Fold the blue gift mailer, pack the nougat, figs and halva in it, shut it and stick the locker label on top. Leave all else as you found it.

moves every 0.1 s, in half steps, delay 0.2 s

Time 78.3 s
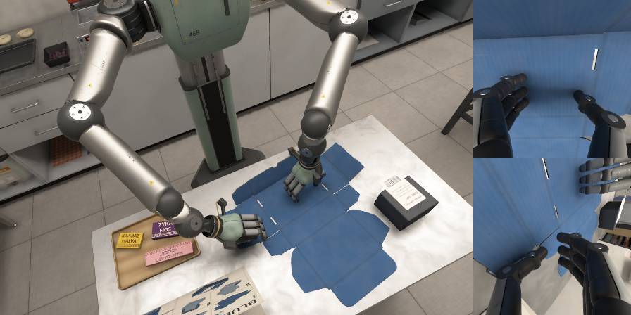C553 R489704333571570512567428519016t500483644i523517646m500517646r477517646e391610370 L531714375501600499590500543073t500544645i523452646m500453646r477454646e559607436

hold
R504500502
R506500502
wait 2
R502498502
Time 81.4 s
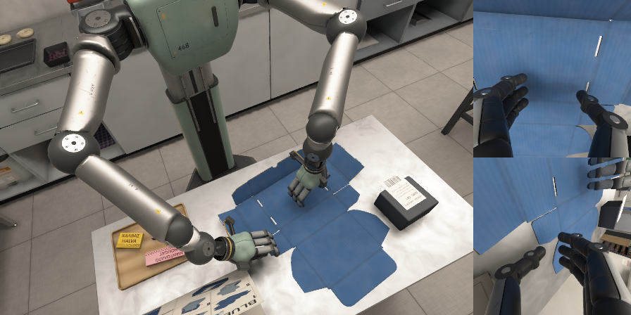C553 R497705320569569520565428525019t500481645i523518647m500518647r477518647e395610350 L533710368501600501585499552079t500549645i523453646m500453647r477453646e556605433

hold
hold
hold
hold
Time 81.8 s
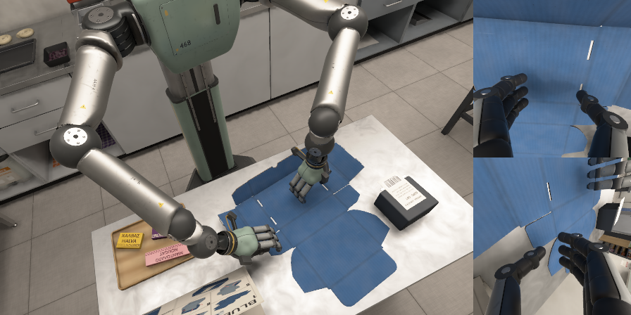C553 R498703323569570519565429526019t500481645i523518647m500518647r477518647e395609349 L535709372501600500585500552079t500549645i523453646m500453647r477453646e557604434

hold
hold
hold
R496512508 L498514502
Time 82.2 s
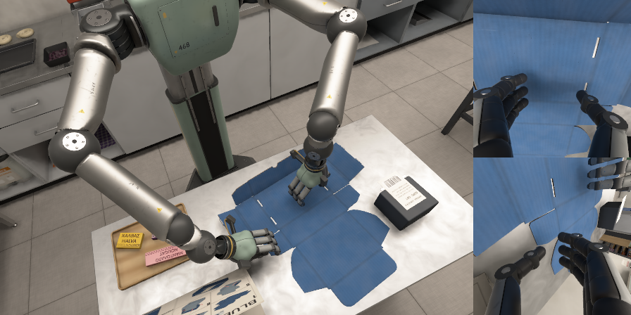C553 R497704322569570520565428526019t500481645i523518647m500518647r477518647e395610349 L534709370501600500585499552079t500549645i523453646m500453647r477453646e556605433

R492530510500502500500 L496532496500498500500
R490538510 L494538496
R492532510500502500500 L494534496
R494518510 L498524502m500499500
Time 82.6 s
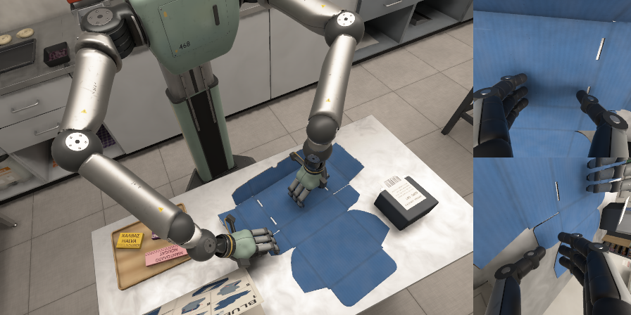C553 R497708323569570519565428525019t500481645i523518647m500518647r477518647e394612349 L534713370501600500585499553079t500549645i523453646m500453647r477453646e555607432

R500508506 L500524504
R514506508 L500524504502498498500t500499501i500497501m500497501
R524504513t500496502 Lm500496501r500498501
R520500513t500495502 Li500496501r500497501
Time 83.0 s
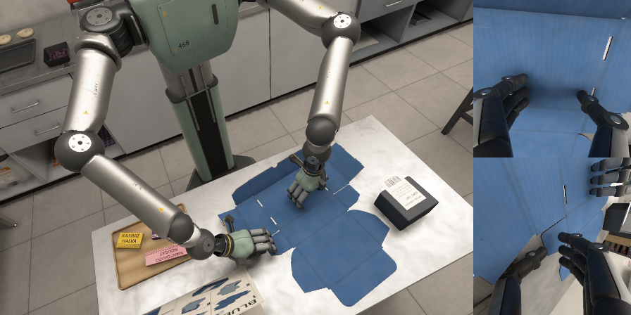C553 R496711324569570518565428525016t500484643i523518647m500518647r477518647e395614350 L533714369500600499585500553078t500550644i523455646m500455646r477454646e554608432

R516496512500500500500t500494503 Lm500495501
R514494510 Li500495502m500494501r500496501
R514490510t500496502 Lt500498501i500494502m500493501
R514486510 Li500494501r500495500
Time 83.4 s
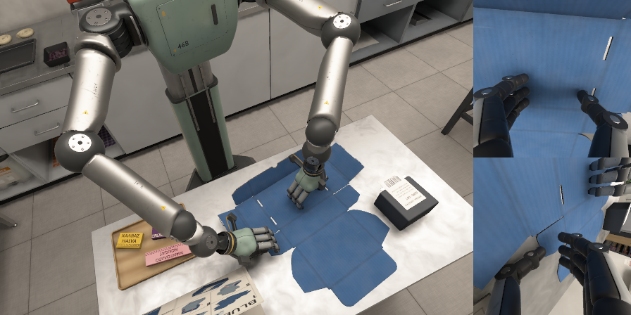C553 R497710325569570517566429525020t500480644i523518647m500518647r477518647e395614350 L533714369500600499585500553077t500550645i523455646m500455646r477454647e554608432

R514482510 Li500494501m500493500
R514478510t500503500 Li500493501
R514472512t500506499 Lm500493500r500497500
R518470514t500509499 Lt500498500i500493500r500501500
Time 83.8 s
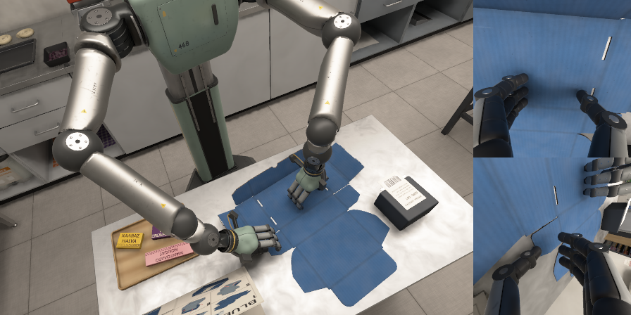C553 R498707326569571517566429525027t500473647i523518647m500518647r477518647e395613349 L533714369500600500585500553078t500549645i523454647m500454647r477451647e554608432

R524468517t500510498 Li500492500r500502500
R533466521t500512498 Lr500503500
R541466527t500513497e518484496 Li500491500m500498500
R551474533t500512497 Lr500504500
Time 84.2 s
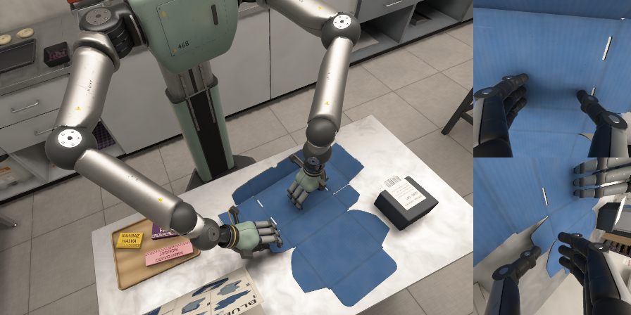C553 R500701326568571517567430525027t500473647i523518647m500518647r477518647e394609349 L533714369500600500585500553083t500550645i523455646m500450647r477450647e554608432

R559488536t500509498 Li500490500m500499500
R561508536t500502500 Li500490501r500504500
R561522536t500499501 Li500490501m500501500
R557530533t500497501 L500524504t500498501i500490501
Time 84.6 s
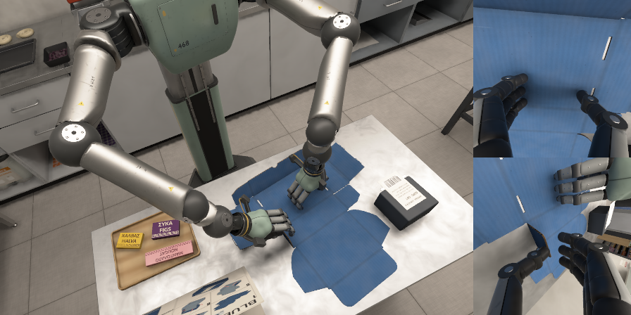C553 R510696333569571518566429525013t500487643i523518647m500518647r477518647e398606348 L533714369500600500585500553083t500549645i523454646m500449646r477451646e553608432

R551536531t500496501 Lm500502501r500504501
R541540525t500495501 Li500489501m500503501
R530540517t500495501 Lr500504501
R516526508t500495501 L500524504494500496500m500504500
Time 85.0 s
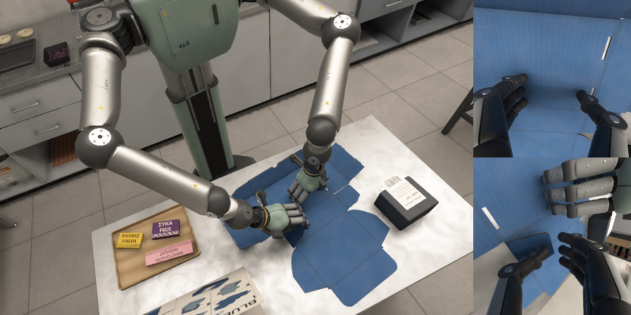C553 R521703340569570518566429525015t500485644i523518647m500518647r477518647e408612350 L533714369500600500585500553083t500549645i523454646m500449646r477452646e553608432

R504506502498498498500t500495501 L498522506490500494500r500504500
R498484490494490496500e504482496 L498522506488498494500i500489501r500501500
R493470478490482496500t500496501 L498522504486498494500m500501500r500498500
R491466466490486496500 L496520504484500494500i500489500
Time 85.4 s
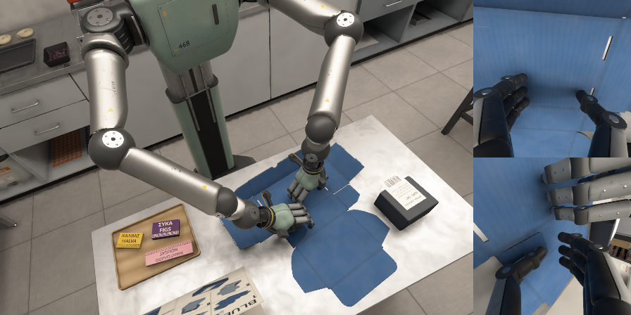C553 R524707342569570519565429526019t500481644i523518647m500518647r477518647e412616352 L533714369502600496585501553079t500549645i523453647m500453647r477455647e555608433

R489474462496492498500 L496520504484500494500
R491480456498496496500 L496520504486500494500m500499500
R495484454498494494500t500500501 L496520502486500494500
R497490454498490488500t500501500 L498520502
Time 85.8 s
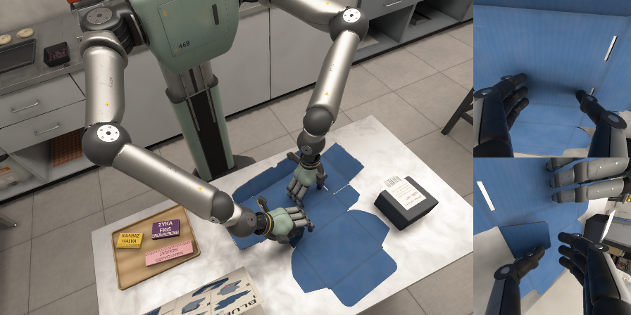C553 R522700334569569521560429536021t500479645i523518647m500518647r477518647e412611350 L533713370505599486585503553078t500548645i523452647m500453647r477453647e560608438

R499494454496486484500t500502500 Lt500499500
R499500470496490488500 L498520500498500498500
Li500494500
Lt500499500i500495500
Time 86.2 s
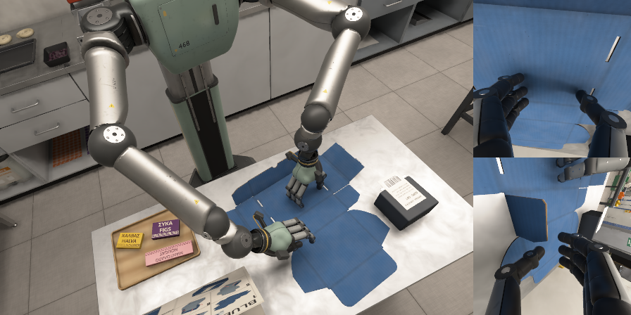C553 R521698325573563525550425542021t500479645i523518647m500518647r477518647e414613351 L533713370507598481585504553079t500549645i523448646m500452647r477453647e562608440

Lt500500501i500496501
hold
L498520500498500500500i500497501
R500500498 Li500498501
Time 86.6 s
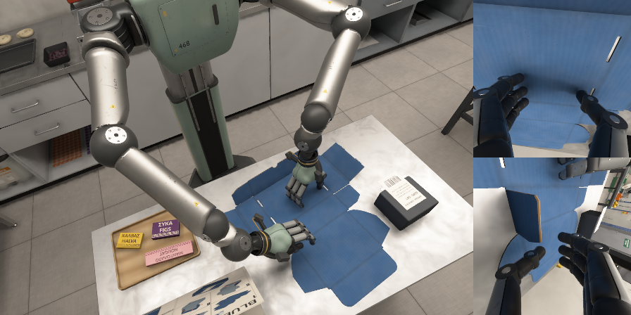C553 R521698324574563525549424543020t500480645i523518647m500518647r477518647e414614351 L533713370507598481585504553079t500549645i523449646m500452647r477453647e562608440

R498502496 L500520502
Li500498501
hold
Li500499501
Lt500498501
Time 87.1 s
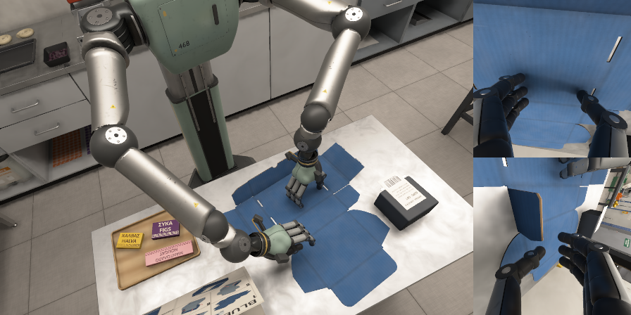C553 R521698324574563525550424543020t500480645i523518647m500518647r477518647e414614352 L533713370507598481585504553080t500550645i523450647m500452647r477453647e562608440

R502506502 Lt500498500i500500501
R506528506
R506540514500498498500 Lt500497500i500501500
R497518526498496496500
R485490532494496496500 Li500502501
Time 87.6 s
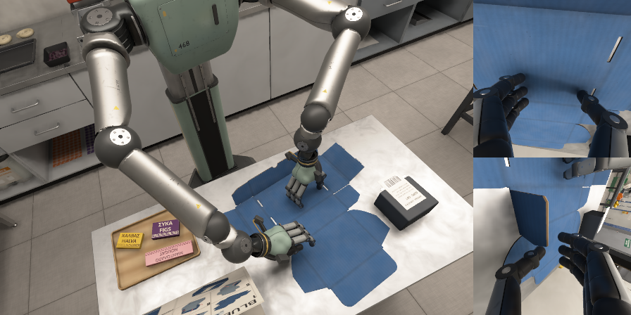C553 R522702325574562525549424543020t500480645i523518647m500518647r477518647e416616352 L533713370507598481585504553080t500550645i523450647m500452647r477453647e562608440

R479472533488494494500 Li500503501
R479470535486492492500 Lt500497501
R477472541486492490500 Li500504501
R479474545486492490500t500501499e456478491 Lt500496501
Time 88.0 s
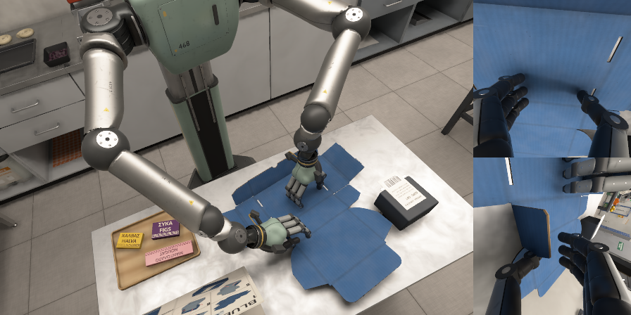C553 R519700330576561524544425550020t500480645i523518647m500518647r477518647e409615351 L533713370507598481585504553080t500550645i523450646m500452647r477453647e562608440

R477478547486492490500 Li500505501
R477486551486492492500t500502499 Li500505502
R475494551484492492500t500502499
R475502551484492494500 Lt500495501i500506502
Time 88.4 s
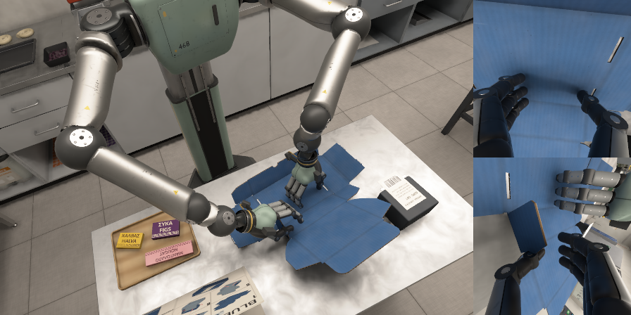C553 R514694338579557521535429561021t500479645i523518647m500518647r477518647e398610349 L532713370507598481585504552080t500550645i523450646m500452647r477453647e562608440

R477510551486494494500
R479516547486496494500 Li500506501
R479520545488496496500 Li500507501
R483522536490496498500t500498501e490506502 Lt500494501
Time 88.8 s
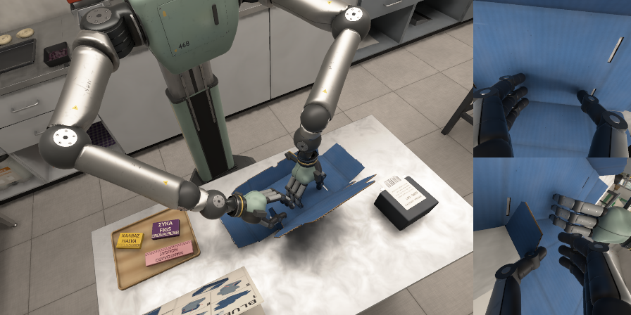C553 R510693348582555517528436571017t500482644i523518647m500518647r477518647e390608349 L532713370507598481585504552080t500550645i523450647m500452647r477453647e562609440

R491518522t500497501 Li500508501
Rt500496502
Rt500495502
Li500509501
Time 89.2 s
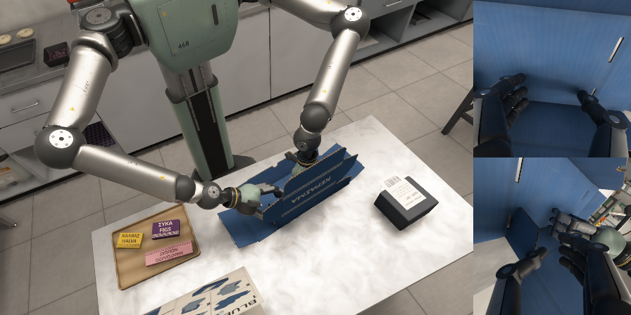C553 R507695353582555515526440576016t500484644i523518647m500518647r477518647e387609349 L532713370507598481585504552081t500550645i523451647m500452647r477453647e562609440

Rt500494502 Lt500493501
Rt500494502 L504510504498502500500
Rt500493502 L506480508494508498500i500510501
L508456514490516498500t500493500e531468529
Rt500492502 L512458518484524498500t500500499i500500499e541466545
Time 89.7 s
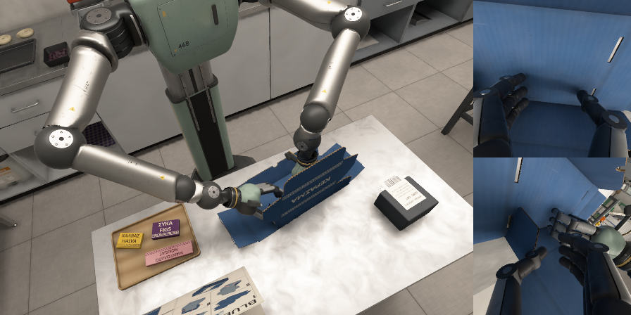C553 R507695354582555515525440576017t500483644i523518647m500518647r477518647e387609349 L532713370507598481585504552080t500550645i523451647m500452647r477453647e562608440

Rt500491502 L517476524480530497500t500504499i500495499
Rt500491502 L519488524480532497500i500493499
Rt500491502 L519490522480532497500
Rt500491502 L519492522480532497500t500502500
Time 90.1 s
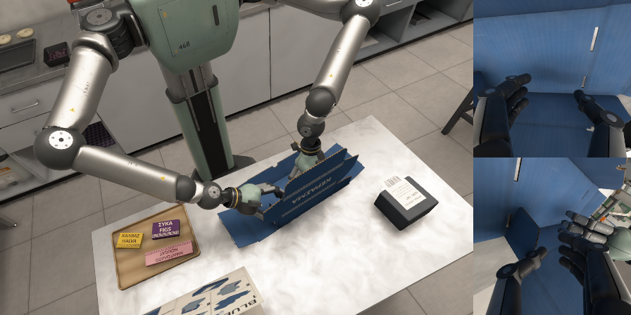C553 R507695353582555515526440576017t500483644i523518647m500518647r477518647e387609349 L535706373505595470593507536075t500545645i523457647m500452647r477453647e570603449

L519492522482532496500
L519492522482532496500t500501500
Rt500491503 L519492520480532499500
L519492522480532499500
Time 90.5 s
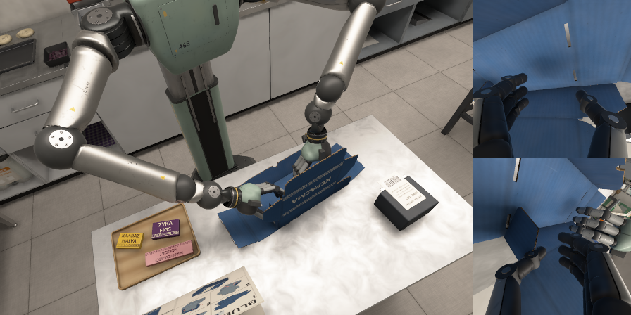C553 R507695354582555515526440576019t500481644i523518647m500518647r477518647e387609349 L539704377499590456599507512079t500548645i523453646m500452647r477453647e577602464

L521490519480532497500
Rt500491502 L519492520480532497500e513494556
R496512498 L519492520480532497500
L518490518480532497500
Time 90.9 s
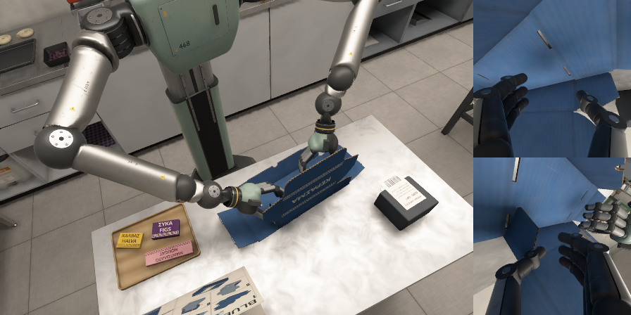C553 R507695354582555515526440576020t500480645i523518647m500518647r477518647e387609349 L543703381489583446599505488079t500549645i523453646m500452647r477453647e582603478

L519492520480532497500
L521492519480532497500
L521492519480530497500
L519492520482530496500
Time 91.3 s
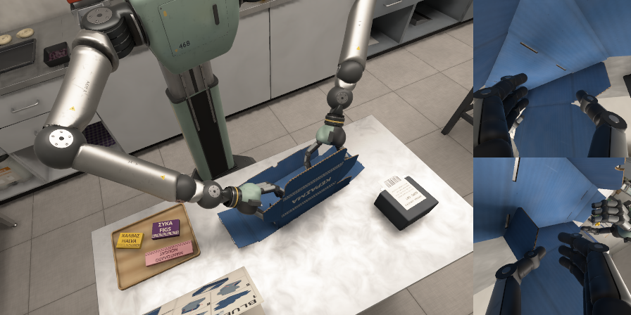C553 R507695354582555515526440576019t500481645i523518647m500518647r477518647e387609349 L547701385477575438593498464079t500549645i523453646m500452647r477453647e584602490

L518492516482532496500
L528492503482532496500
L530496485484528498500
Rt500491501 L519508453490516498500
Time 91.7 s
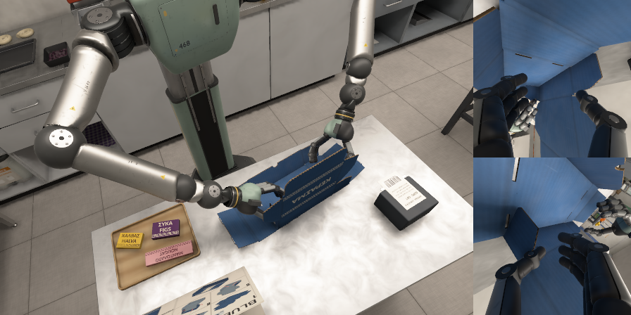C553 R508695354582555515526440576020t500480645i523518647m500518647r477518647e387609349 L551699389464567435582490444079t500549645i523453646m500452647r477453647e584602496

L502520434
L474530441e488526430
L453536465e489524448
L451532481
